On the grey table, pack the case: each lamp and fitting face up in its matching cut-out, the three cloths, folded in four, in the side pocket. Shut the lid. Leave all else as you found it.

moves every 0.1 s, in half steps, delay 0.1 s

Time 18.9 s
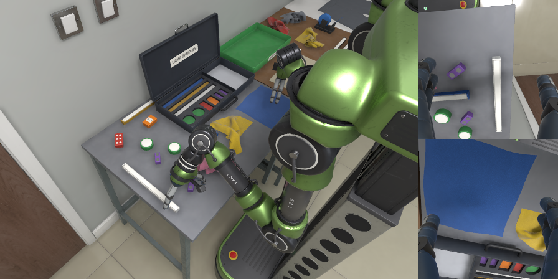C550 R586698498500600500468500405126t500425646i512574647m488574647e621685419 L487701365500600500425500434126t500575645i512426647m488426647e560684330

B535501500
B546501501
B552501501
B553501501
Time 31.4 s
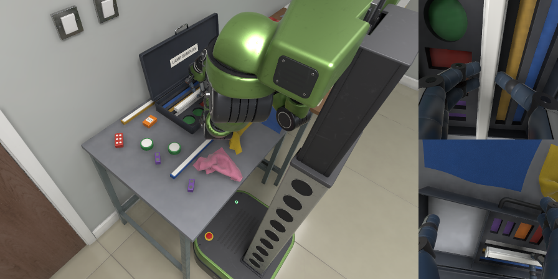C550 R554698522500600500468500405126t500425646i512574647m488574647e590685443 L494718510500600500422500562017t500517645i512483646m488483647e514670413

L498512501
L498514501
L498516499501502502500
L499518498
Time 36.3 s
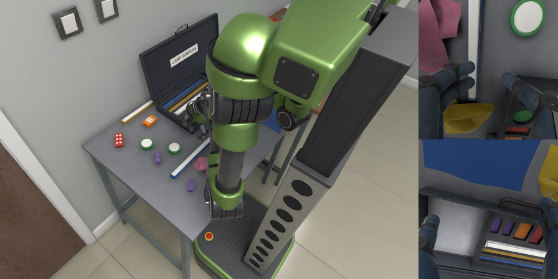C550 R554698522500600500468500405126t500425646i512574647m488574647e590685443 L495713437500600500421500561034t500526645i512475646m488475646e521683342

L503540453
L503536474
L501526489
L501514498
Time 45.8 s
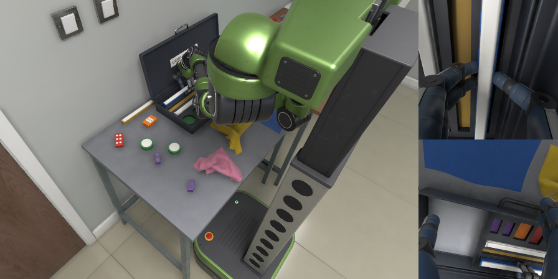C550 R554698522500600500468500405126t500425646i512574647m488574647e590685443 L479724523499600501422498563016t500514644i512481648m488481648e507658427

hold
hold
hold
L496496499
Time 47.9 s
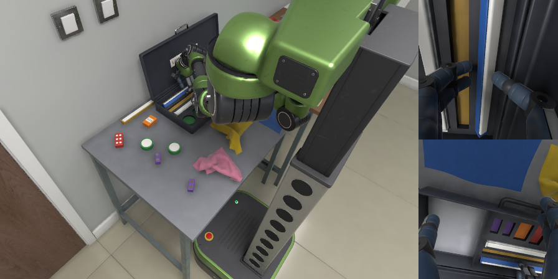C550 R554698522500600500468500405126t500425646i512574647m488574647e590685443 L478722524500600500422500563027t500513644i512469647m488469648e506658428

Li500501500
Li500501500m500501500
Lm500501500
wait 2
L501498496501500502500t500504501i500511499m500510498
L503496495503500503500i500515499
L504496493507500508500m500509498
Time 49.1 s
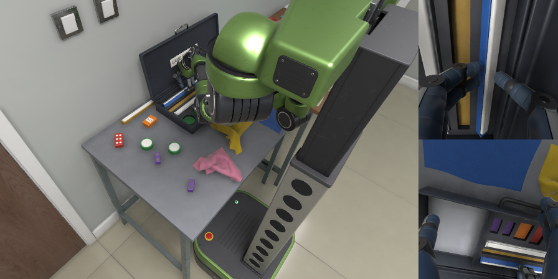C550 R554698522500600500468500405126t500425646i512574647m488574647e590685443 L479721523492600506422490562015t500515645i512484646m488483646e510663422

L507496490516500518500t500501500i500501500m500500501
L504500493516500518500t500506502i500499501m500500501
L503502495516500518500
L501506498514500519500
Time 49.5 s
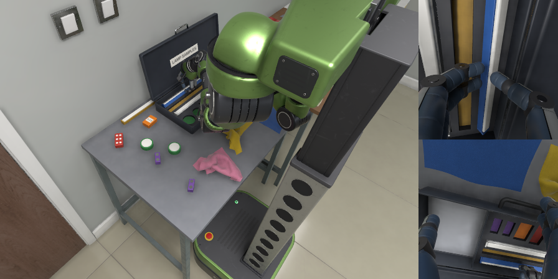C550 R554698522500600500468500405126t500425646i512574647m488574647e590685443 L480721522481597515424476561012t500515645i512486646m488484646e513668416

L499504498513500517500
L499504498510500514500
L499502498507500508500
L499502498504500505500
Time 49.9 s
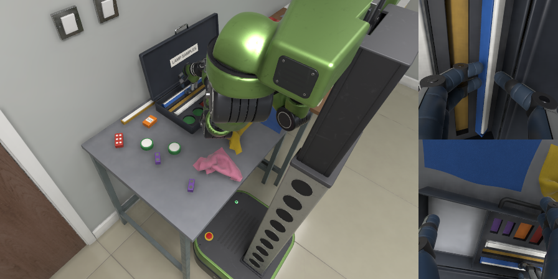C550 R554698522500600500468500405126t500425646i512574647m488574647e590685443 L479722522472594522427465559015t500517645i512485646m488484646e514670413

hold
hold
L501498498
hold
hold
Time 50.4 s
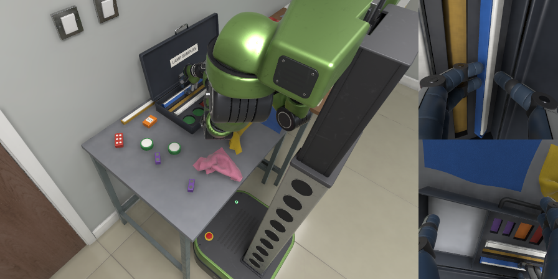C550 R554698522500600500468500405126t500425646i512574647m488574647e590685443 L479722522471593523428463558015t500517645i512485646m488484646e514670413

hold
L499500498
L499502498502500501500
L498504499
L498504501
L496502501
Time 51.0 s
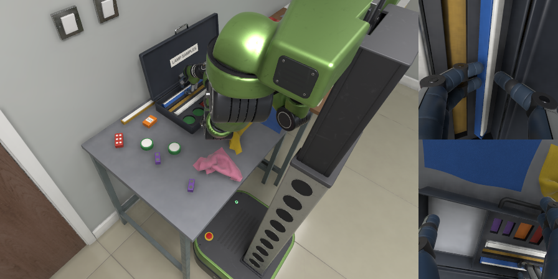C550 R554698522500600500468500405126t500425646i512574647m488574647e590685443 L479723522470593523428462558015t500517645i512485646m488484646e514670413

L496502501
hold
L498502501
L496502501
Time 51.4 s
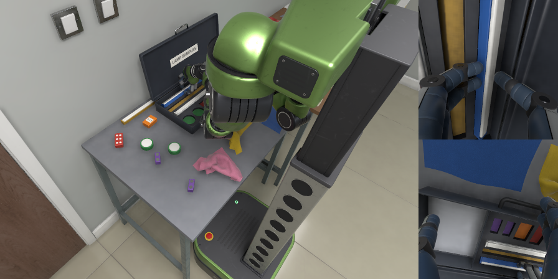C550 R554698522500600500468500405126t500425646i512574647m488574647e590685443 L479723523470593523428462558015t500517645i512485646m488484647e514670414

hold
L498502499
hold
hold
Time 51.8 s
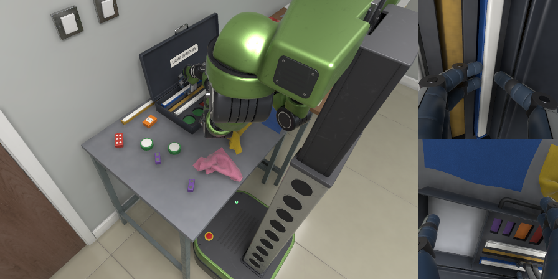C550 R554698522500600500468500405126t500425646i512574647m488574647e590685443 L478724523470593523428462558016t500517645i512484647m488484647e514670414

hold
L499496498t500508500i500492500m500492500
L501492496i500490500m500491500
L503484495i500490500m500491500
L505476490499500498500t500506501m500493500
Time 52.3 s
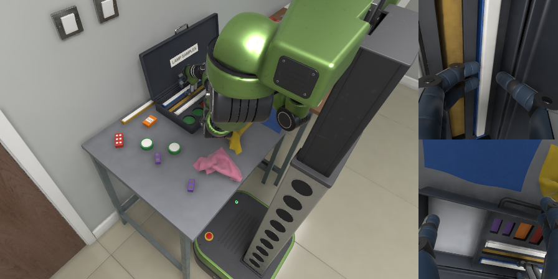C550 R554698522500600500468500405126t500425646i512574647m488574647e590685443 L478723523470593523428462558026t500521645i512477647m488478647e514670414

L502466479499500496500t500505501i500499500m500499500
L498460463496500493500t500502500i500502500m500502500
L484456444490500488500t500499500i500503500
L471456429487502485500t500499500
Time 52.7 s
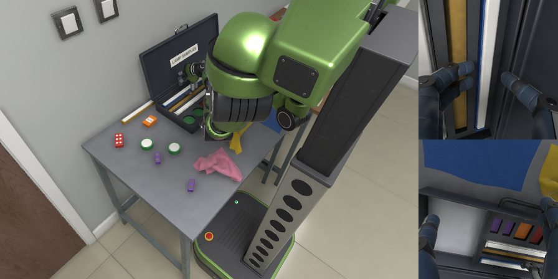C550 R554698522500600500468500405126t500425646i512574647m488574647e590685443 L478718519473594522427465558034t500526646i512475647m488475647e514672409

L456464419487502483500
L444474414487500483500
L434486415487500485500
L427492415490500486500
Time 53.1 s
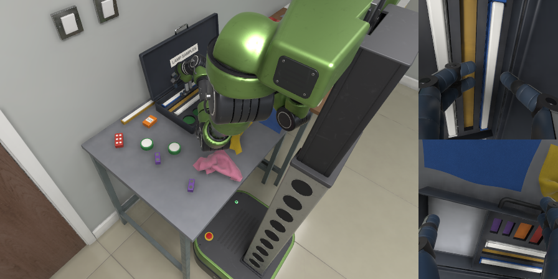C550 R554698522500600500468500405126t500425646i512574647m488574647e590685443 L471712506482597515424477561031t500525646i512476647m488476647e510676402

L425498416490500488500
L423498416490500488500
L424500420490500488500
L421502429491500490500
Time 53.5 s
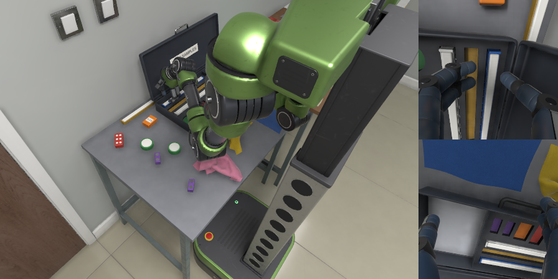C550 R554698522500600500468500405126t500425646i512574647m488574647e590685443 L458712491490599509423487562031t500525646i512476647m488476647e505678395

L417506451493500492500
L412510476494500495500
L415516500
L423520514
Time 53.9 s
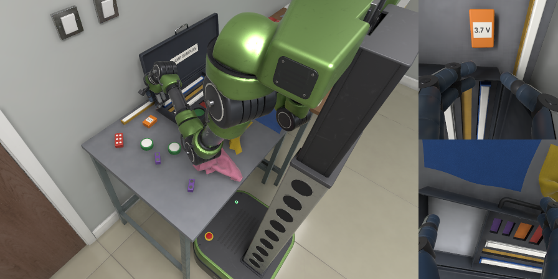C550 R554698522500600500468500405126t500425646i512574647m488574647e590685443 L443713484495600505422493563031t500525646i512476647m488476647e499677396

L440524522500500500500
L454524522
L470520519
L482516511
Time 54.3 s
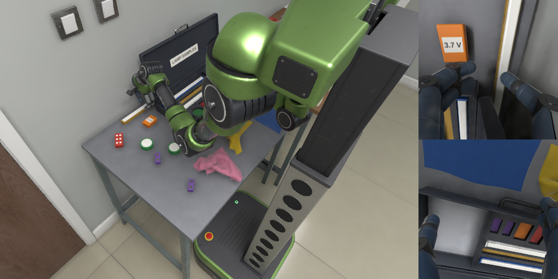C550 R554698522500600500468500405126t500425646i512574647m488574647e590685443 L433718488495600504423494563031t500525646i512476647m488476647e494673401

L491508505
hold
hold
hold
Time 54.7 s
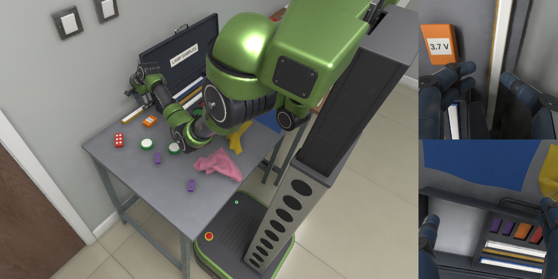C550 R554698522500600500468500405126t500425646i512574647m488574647e590685443 L431720489495600504422493563031t500525646i512476647m488476647e493673402

L500502500
L499504502
L496510507
L495514510499500498500
L493516510
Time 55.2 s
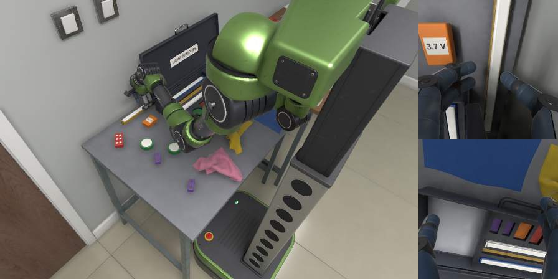C550 R554698522500600500468500405126t500425646i512574647m488574647e590685443 L430721490495600504422494563031t500525646i512476647m488476647e492672403

L491518511498498499500
L493520510
L495522510
L497524505499500498500
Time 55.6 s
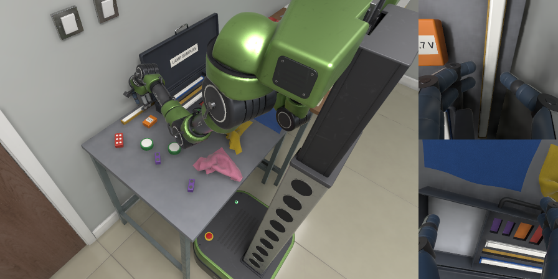C550 R554698522500600500468500405126t500425646i512574647m488574647e590685443 L429725492496600503422495562030t500523646i512476647m488476647e491670406

L497528503
L496528501499500498500t500502500
L496526501
L496520501t500503500
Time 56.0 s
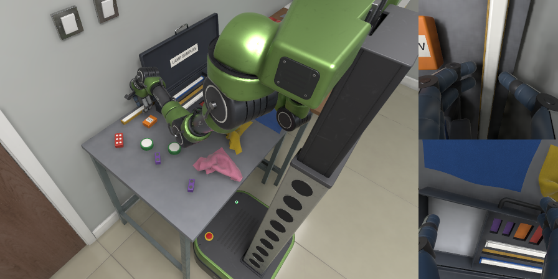C550 R554698522500600500468500405126t500425646i512574647m488574647e590685443 L429729492495600504422494562029t500523645i512476647m488476647e491670406

L496516501t500504500
hold
hold
Lt500505500
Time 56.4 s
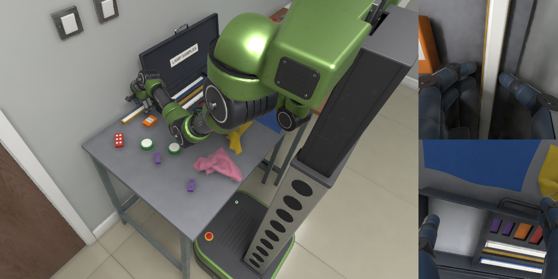C550 R554698522500600500468500405126t500425646i512574647m488574647e590685443 L429731492495600504422493562030t500523645i512476647m488476647e491670406

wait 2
Lt500497500i500505500m500505500
Lt500496500
Lt500496500i500505500m500505500
Lt500496500i500505500m500505500
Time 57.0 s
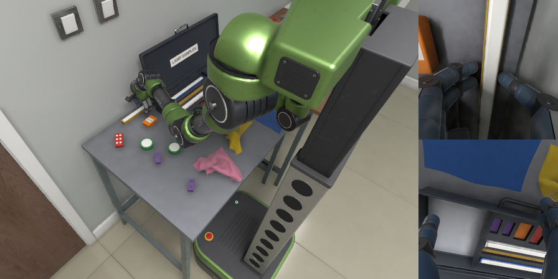C550 R554698522500600500468500405126t500425646i512574647m488574647e590685443 L429731493495600504422493562022t500520645i512480647m488480647e491670406

Lt500501501i500505500m500505500
Lt500496498i500504498m500505498
Lt500489495i500508496m500509496
Lt500483492i500512495m500512495
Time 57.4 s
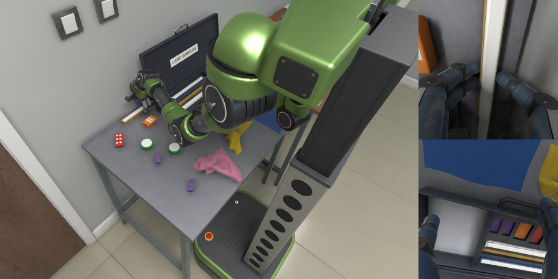C550 R554698522500600500468500405126t500425646i512574647m488574647e590685443 L429731493496600504422494562019t500518645i512482647m488482647e490670407

hold
Lt500485494
Lt500486495i500513496m500513496
hold
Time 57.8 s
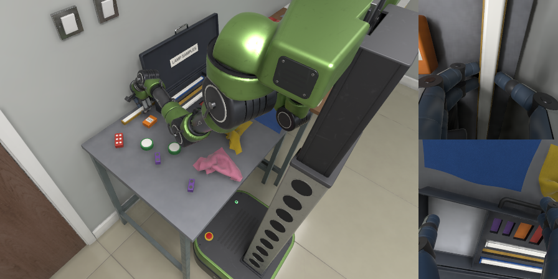C550 R554698522500600500468500405126t500425646i512574647m488574647e590685443 L429731493496600503422495562017t500516644i512482646m488482646e490669407

hold
hold
L499496498
L499490496
L498482494
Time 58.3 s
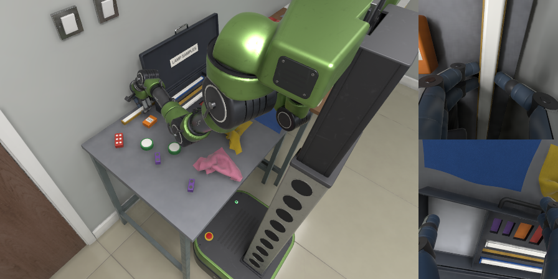C550 R554698522500600500468500405126t500425646i512574647m488574647e590685443 L429731493496600503422495562017t500516644i512482646m488482647e490669407

L500474492
L499470488500498500500
L495470483
L487476470500496500500
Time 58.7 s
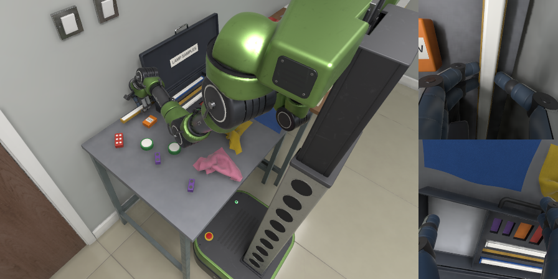C550 R554698522500600500468500405126t500425646i512574647m488574647e590685443 L428727492496600503422495562017t500516644i512482646m488482647e491670405

L477482457499496498500
L469488443499494498500
L462492434500494500500
L460494428500492500500
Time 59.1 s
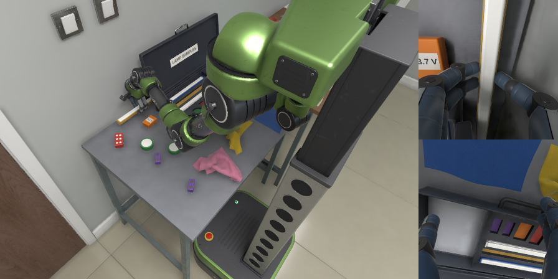C550 R554698522500600500468500405126t500425646i512574647m488574647e590685443 L424724484497600503420496560017t500516644i512482646m488482647e490672401

L458494427502492499500
L460494426500492500500
L460494426500492500500
L462494426500492500500
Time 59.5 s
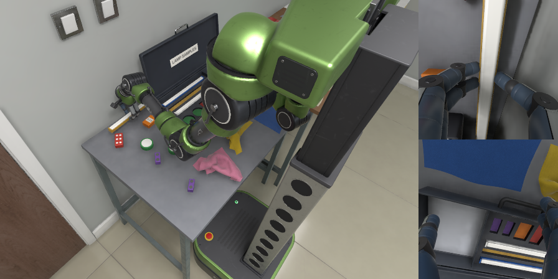C550 R554698522500600500468500405126t500425646i512574647m488574647e590685443 L417724472497600503417495556017t500516644i512482646m488482647e490675394

L465492425500490500500
L482480426500490500500i500513495m500514494
L504466430500492500500
L535452442500494500500
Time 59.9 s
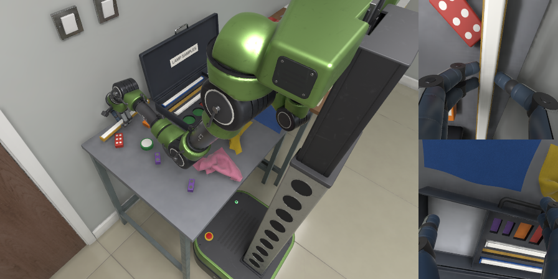C550 R554698522500600500468500405126t500425646i512574647m488574647e590685443 L412722459497600503414496551017t500516644i512482646m488482647e491678388

L564446454
L590452480
L607464504500502500500
L613478531500506500500
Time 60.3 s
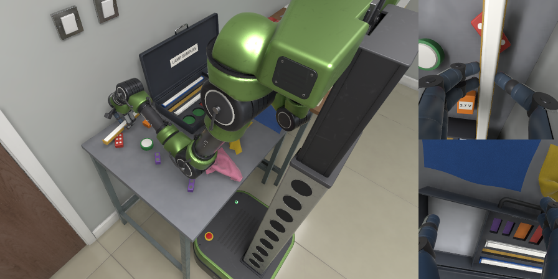C550 R554698522500600500468500405126t500425646i512574647m488574647e590685443 L423713453496600503413495549017t500516644i512482646m488482646e500681382

L611486553499508498500
L601492575499510498500
L594496587499508498500
L587498598500508500500
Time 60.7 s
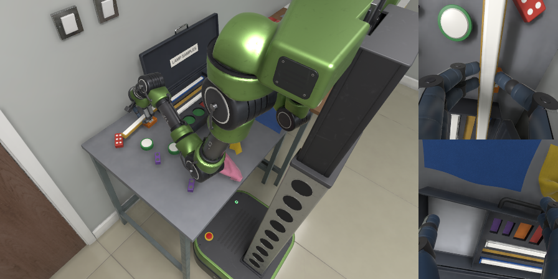C550 R554698522500600500468500405126t500425646i512574647m488574647e590685443 L441711462496600503416495553017t500516644i512482646m488482646e504682384

L586498600500508500500
L584498602500508500500
L584498602500508500500
L584498602500508500500
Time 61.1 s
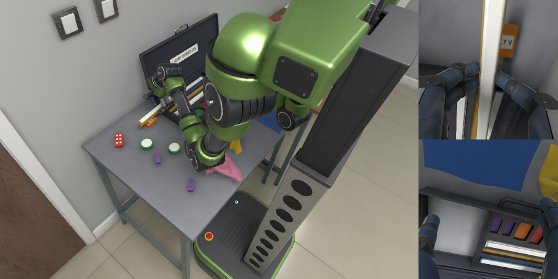C550 R554698522500600500468500405126t500425646i512574647m488574647e590685443 L456711480496600502418495557017t500516644i512482646m488482646e505679393

L584500601502508499500
L581502599502508499500
L578504594502506499500
L568510582
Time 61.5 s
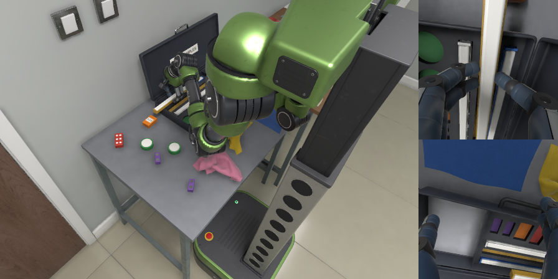C550 R554698522500600500468500405126t500425646i512574647m488574647e590685443 L470712498496600502421495561017t500516644i512482646m488482646e508674405

L555518567502504499500
L540526545
L524528526
L512526511
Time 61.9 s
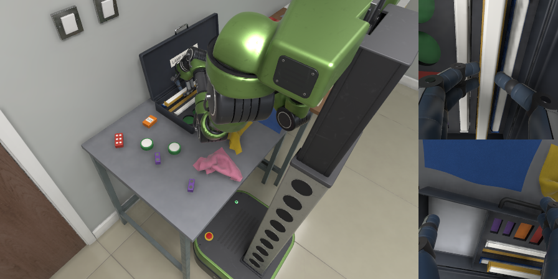C550 R554698522500600500468500405126t500425646i512574647m488574647e590685443 L479716509496600503422495563017t500516644i512482646m488482646e510670412

L505518503
L502510499
hold
L501500498
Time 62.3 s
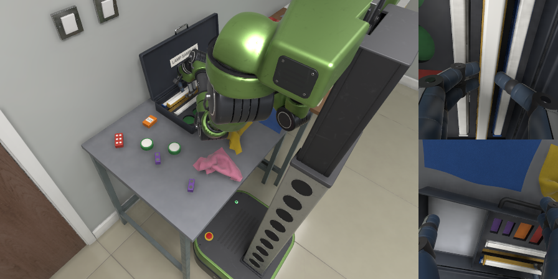C550 R554698522500600500468500405126t500425646i512574647m488574647e590685443 L480719510497600503422495563017t500516644i512482646m488482646e510670412

hold
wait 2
L499502498
L501506498
L501510498
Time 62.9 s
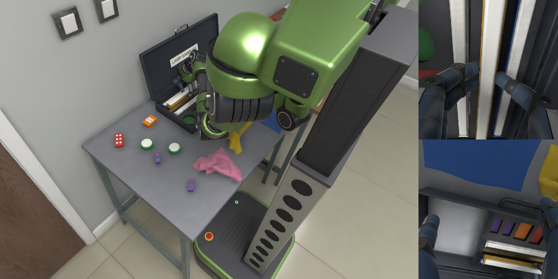C550 R554698522500600500468500405126t500425646i512574647m488574647e590685443 L480720510497600503422495563017t500516644i512482646m488482646e510670412

L502512499
L502514499
L502514499
L501514498
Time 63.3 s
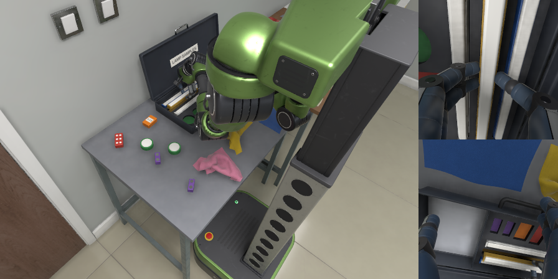C550 R554698522500600500468500405126t500425646i512574647m488574647e590685443 L481722511497600503422495563017t500516644i512482646m488482646e510670413

L501514498
L499512498
L499510498
hold
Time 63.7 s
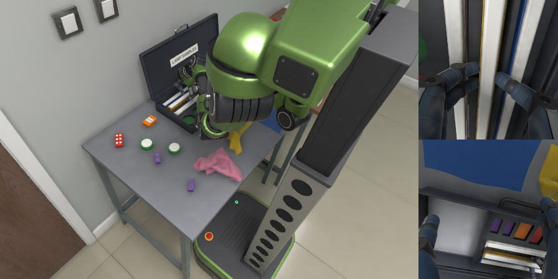C550 R554698522500600500468500405126t500425646i512574647m488574647e590685443 L481725511497600503422495563017t500516644i512482646m488482646e510670413

L501502496
hold
hold
Lt500493498i500506498m500507498
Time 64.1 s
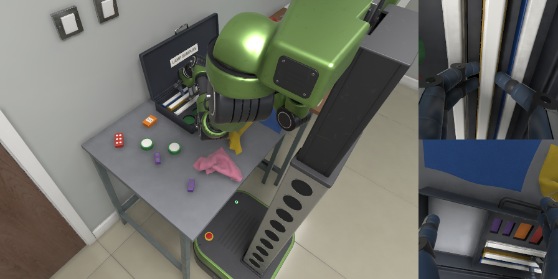C550 R554698522500600500468500405126t500425646i512574647m488574647e590685443 L481725511497600503422495563017t500517644i512483646m488483646e510670412

Lt500499500i500500501m500500501
Lt500501500i500498500m500498500
Lt500502499i500497500m500497500
Lt500502499i500496500m500496500
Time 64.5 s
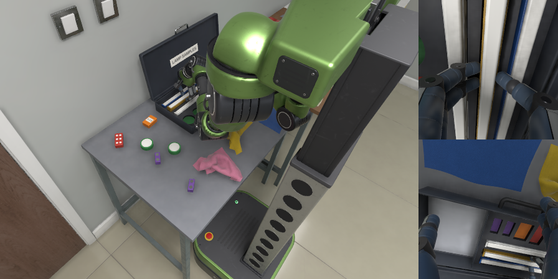C550 R554698522500600500468500405126t500425646i512574647m488574647e590685443 L481725511497600503422495563020t500519645i512482646m488482646e510670412

L501502498
Li500496501m500496501
Li500495501m500495501
hold
Li500494501m500495501
Lm500494501
Li500494501
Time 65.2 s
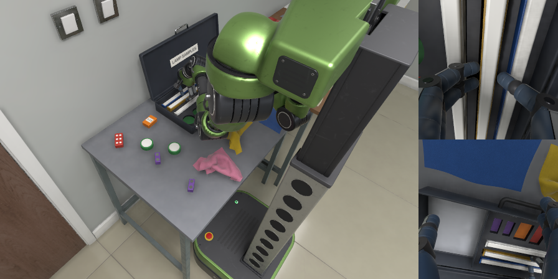C550 R554698522500600500468500405126t500425646i512574647m488574647e590685443 L480725511497600503422495563023t500520644i512480646m488480646e510670413

Li500494501m500494501
Li500493501m500494501
Lt500506501i500489501m500489501
L503498495t500517501i500478501m500479501
L503492495t500530501i500468500m500469500
L503484495t500535500i500464499m500464499
L505478490498500501500t500528498i500465498m500465498
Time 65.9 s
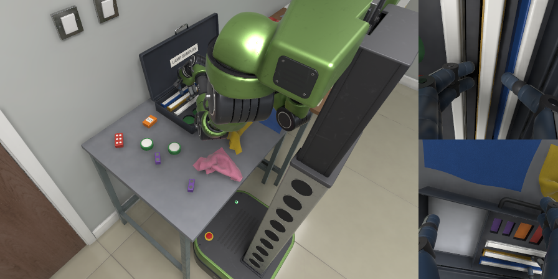C550 R554698522500600500468500405126t500425646i512574647m488574647e590685443 L480723511496600504422495563049t500535645i512469646m488469646e510670413

L503470480498498501500t500524498
L497458474501494502500i500499500m500501500
L494458452500490500500t500496501i500513502m500513502
L492456429500486500500t500487502i500515502m500515502
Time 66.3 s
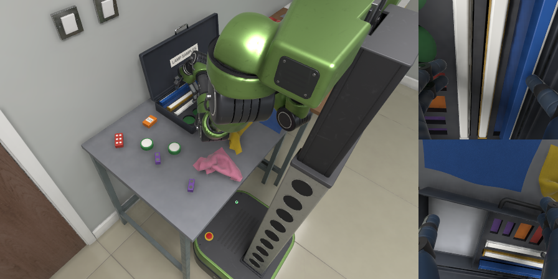C550 R554698522500600500468500405126t500425646i512574647m488574647e590685443 L481718508496600503421495561101t500561643i512442645m488443645e510672410

L492466409500482500500t500486502i500511501m500510501
L491474398500476500500t500491501
L492486394499472498500
L489492391497468497500t500498500
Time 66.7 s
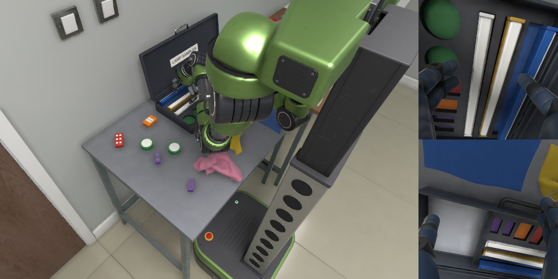C550 R554698522500600500468500405126t500425646i512574647m488574647e590685443 L479712493496600503415495552074t500547645i512455646m488455646e511678398

L489498391497468497500
L489498391497466497500
L488500389498466499500
L488498389499466498500
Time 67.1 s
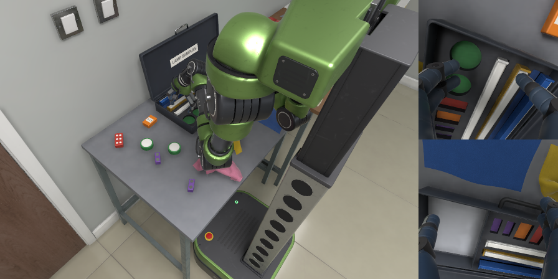C550 R554698522500600500468500405126t500425646i512574647m488574647e590685443 L477712475497600502406497534073t500545645i512455646m488456646e513682385

L488500389499466498500
L489500391497468497500
L489502391497468497500
L490506395497468497500
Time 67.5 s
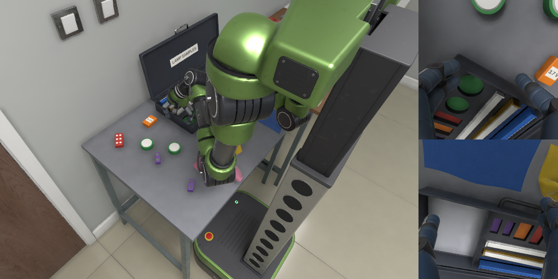C550 R554698522500600500468500405126t500425646i512574647m488574647e590685443 L475712456498600501401498515073t500545645i512455646m488456646e515685372

L490518401498470499500
L493528410498474499500
L494538431500482500500
L499542452500488500500
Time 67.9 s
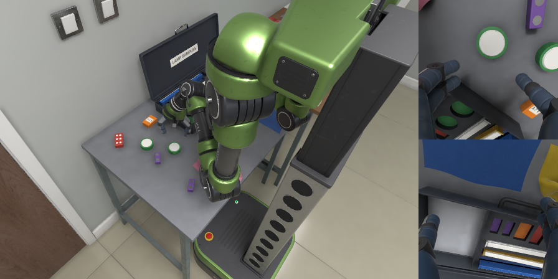C550 R554698522500600500468500405126t500425646i512574647m488574647e590685443 L473715439500600500400500498073t500545645i512455646m488456646e519685360

L499538475
L501528489
hold
hold
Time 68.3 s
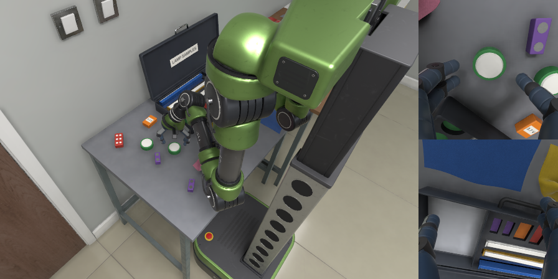C550 R554698522500600500468500405126t500425646i512574647m488574647e590685443 L473722435500600500400500494073t500545645i512455646m488456646e520685357

hold
hold
L499502498
L499506498
L500514500
